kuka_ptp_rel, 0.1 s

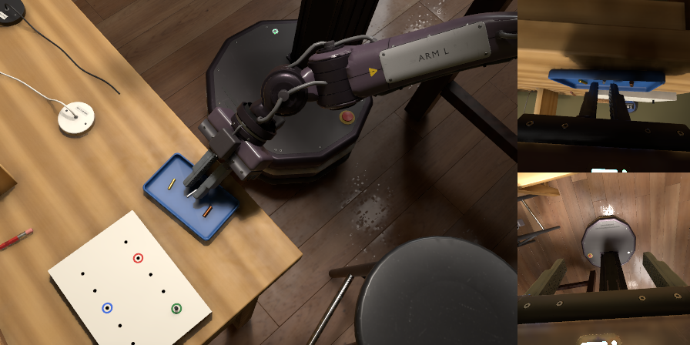R joints 152 7 -116 124 -38 42 -148, 307 24 310, 0 0 -100, 0 -100 0, 110. L joints -4 64 -41 107 14 -33 65, 508 329 25, 80 5 -59, -7 100 0, 15. Torso joints 787. Camera 631 600 791, -26 -28 -92, -82 57 6

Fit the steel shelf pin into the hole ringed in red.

L: PTP_REL {A1 0.06, A2 -0.24, A3 -0.10, A4 -0.31, A5 0.08, A6 0.17, A7 -0.15}
